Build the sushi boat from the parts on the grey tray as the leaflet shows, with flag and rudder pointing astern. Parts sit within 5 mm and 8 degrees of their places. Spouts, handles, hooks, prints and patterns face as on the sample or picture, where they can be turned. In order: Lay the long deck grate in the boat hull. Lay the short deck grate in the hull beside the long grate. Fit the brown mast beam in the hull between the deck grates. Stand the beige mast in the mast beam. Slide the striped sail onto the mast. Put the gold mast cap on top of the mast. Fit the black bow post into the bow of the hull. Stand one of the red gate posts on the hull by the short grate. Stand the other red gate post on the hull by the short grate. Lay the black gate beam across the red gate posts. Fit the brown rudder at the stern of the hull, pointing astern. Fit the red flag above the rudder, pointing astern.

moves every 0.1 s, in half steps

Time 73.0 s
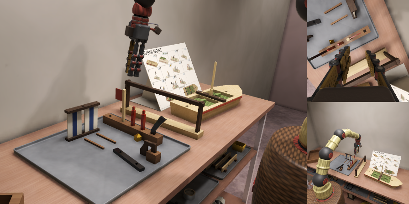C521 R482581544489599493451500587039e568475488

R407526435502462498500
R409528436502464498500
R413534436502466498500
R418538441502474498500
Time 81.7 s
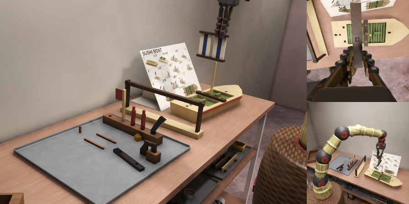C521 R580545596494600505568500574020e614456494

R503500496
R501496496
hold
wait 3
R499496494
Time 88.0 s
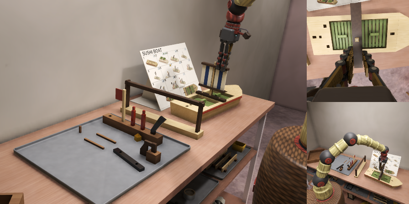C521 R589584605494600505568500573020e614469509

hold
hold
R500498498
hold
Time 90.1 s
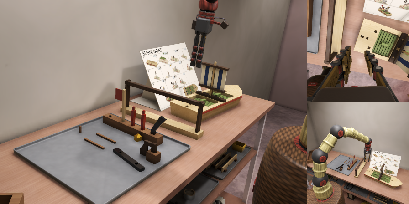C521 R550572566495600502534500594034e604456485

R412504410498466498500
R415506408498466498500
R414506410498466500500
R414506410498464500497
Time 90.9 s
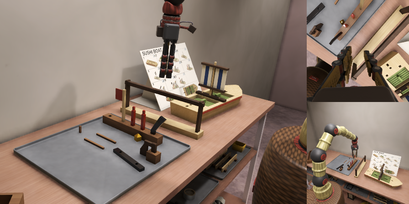C521 R515576531498600499486500599030e590457473

R418526415500464500500
R423542420500464500500
R432564429498466498500
R442582441498466500500
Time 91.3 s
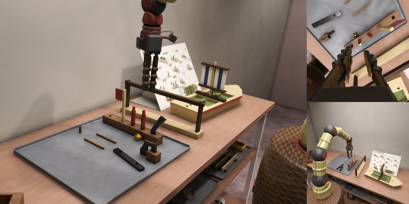C521 R500586515500600500463501593030e579461470

R460602458500466500500
R476612474500470500500
R490614488500478500500
R496606497500486502500
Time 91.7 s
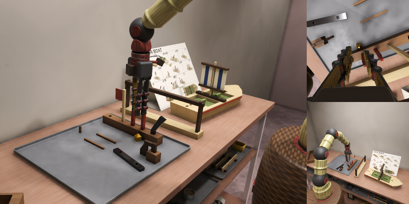C521 R494608510502600500446501584030e567471472

R504586501500492502500
R506562503
R504540503
R504524503
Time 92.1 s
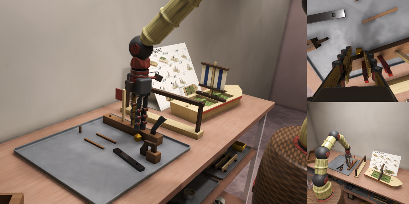C521 R494621510501600499444501583030e562479475

R502510502
hold
hold
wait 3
R506498503
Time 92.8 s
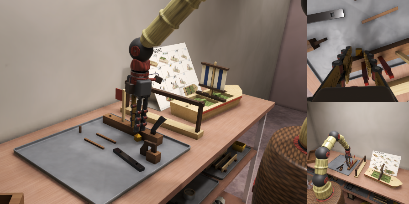C521 R494622510501600500444501583030e561479475

R505498505
hold
hold
hold
R502510498502502502500
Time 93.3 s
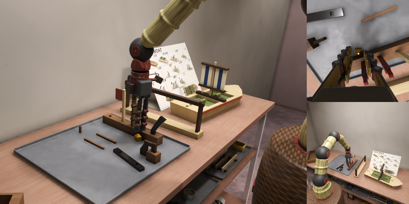C521 R495622511501600499444501583030e561480476

R502524498
R504538499
R502540500
R502534500
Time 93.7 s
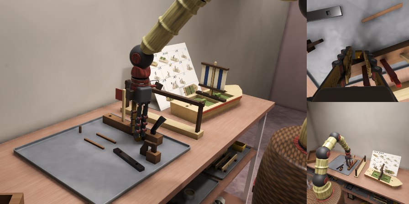C521 R495629511500600500445500584030e559483477

R502526500
R502516500
R504512501
hold
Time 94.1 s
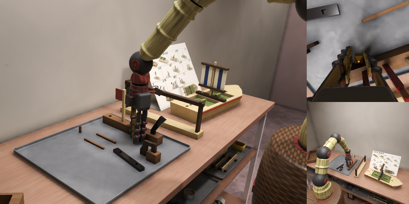C521 R494634511500600500445500584030e557486477

R504500501
hold
R502498500500500500470
hold
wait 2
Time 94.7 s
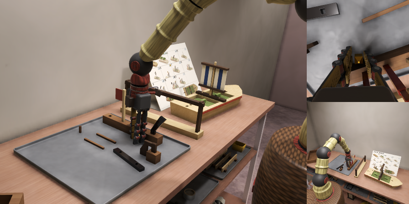C521 R494634511500600500445500584027e557486478

hold
hold
hold
hold
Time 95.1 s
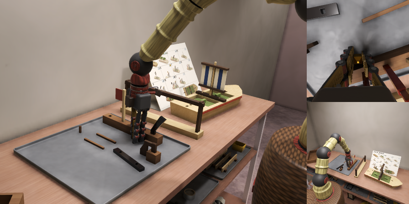C521 R494634511500600500445500584019e557486478

hold
hold
hold
hold
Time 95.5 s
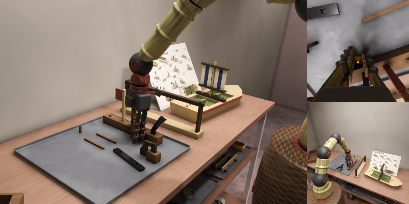C521 R494634511500600500445500584019e557486478

R504486501
R504474501
R502468500
R502470500
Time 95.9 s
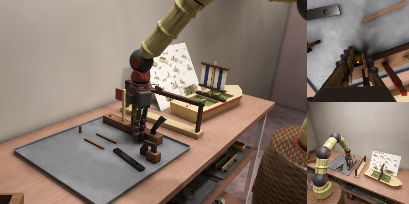C521 R495631511500600500445500584019e559484477

R502476500
R502482500
R502490500
hold
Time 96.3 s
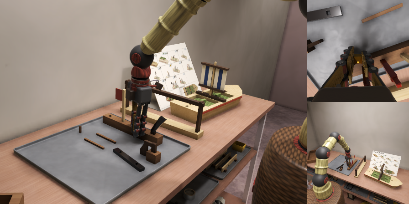C521 R495628510500600500445500584019e560482476

hold
hold
R504476501
R504452501
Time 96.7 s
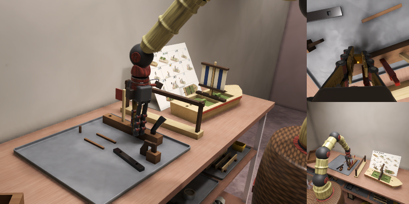C521 R495625511500600500445500584019e560482476

R502416500500502502500
R504394501500504500500
R504380501500510500500
R504376503498516498500
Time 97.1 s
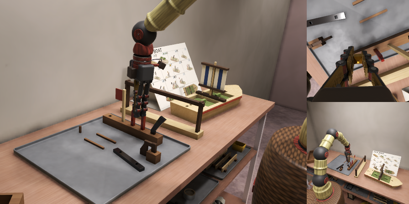C521 R495605510499600501449499586019e568472472

R507376507498524498500
R512378514498528498500
R524384528500530500500
R536390542500530500500
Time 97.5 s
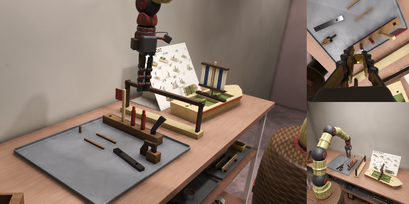C521 R497582514500600501466499594019e577462469

R550406556500530500500
R560420570498530498500
R569440581498532498500
R574454588500532498500
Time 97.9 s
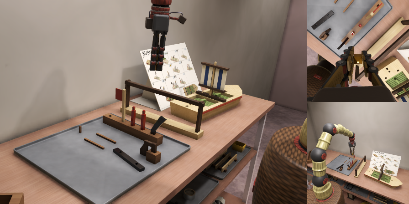C521 R509567528500600500487500599019e586456470

R577468593500530498500
R577474593502530498500
R577478593502530500500
R579478591502530498500
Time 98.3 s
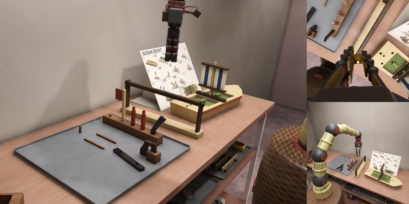C521 R524563547500600500508500600019e593455476

R579476591500530498500
R577478591500530498500
R577480591500530500500
R577480591502530498500
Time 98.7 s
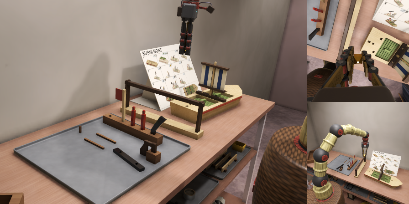C521 R539559566500600499528501596019e597456484

R577478591502532498500
R578482589502532498500
R578486589500530498500
R576488588500530498500
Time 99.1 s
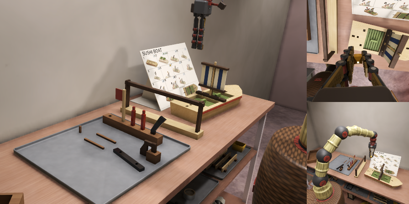C521 R553556582501600499546501589019e601459493

R576494588500530500500
R576498588502528500500
R576506586502524498500
R574514584502522498500
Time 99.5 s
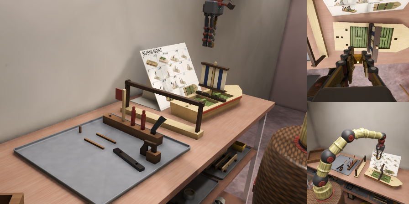C521 R570557603501600498564501577019e605466505

R562528572502514498500
R550538558502508500500
R531548535
R520548517
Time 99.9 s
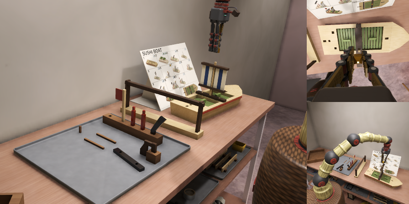C521 R579565614500600498568501573019e608474515

R508542503
R503530496
R501520496
R500512498
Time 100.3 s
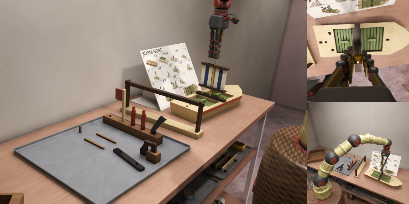C521 R579572614501600499568500573019e608476517

R500506498
hold
hold
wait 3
R501496494
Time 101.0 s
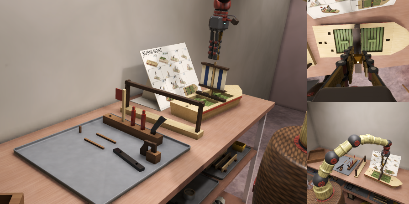C521 R579573614501600499568500574019e608476517

R499496492
hold
hold
hold
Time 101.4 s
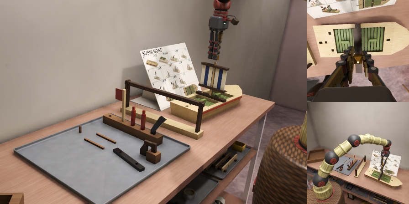C521 R579573614501600499568500574019e608476517

hold
R503502496
R503508496502500498500
R503510496
R501506496
